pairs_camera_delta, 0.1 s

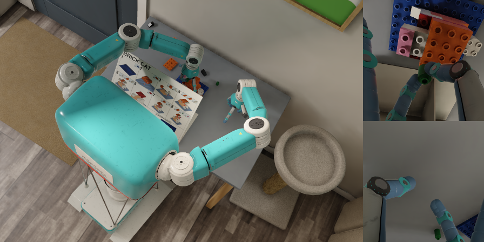R 258 -63 1854, -11 39 92, -81 -57 15, 29, tips 0 -21 123, 96 0 109, 0 21 123, -96 0 108. L 29 -201 1852, -14 40 91, 90 -33 28, 8, tips 0 11 122, 81 0 120, 0 -11 122, -85 0 117. Base. Camera 1732, 11 -39 -92

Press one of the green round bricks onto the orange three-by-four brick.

R: position x=+0 y=+0 z=+0 grip=+1 thumb thumb_x=+0 thumb_y=+0 thumb_z=+0 middle middle_x=+0 middle_y=+0 middle_z=+0 ring ring_x=+0 ring_y=+0 ring_z=+0 | L: position x=+0 y=+1 z=+1 rotation rx=-0.1 ry=+0.1 rz=+0.4 grip=-8 thumb thumb_x=+0 thumb_y=-27 thumb_z=-21 index index_x=+4 index_y=+0 index_z=-3 middle middle_x=+0 middle_y=+37 middle_z=-35 ring ring_x=-1 ring_y=+0 ring_z=+0 | base forward=+0 left=+0 turn_left=+0.0
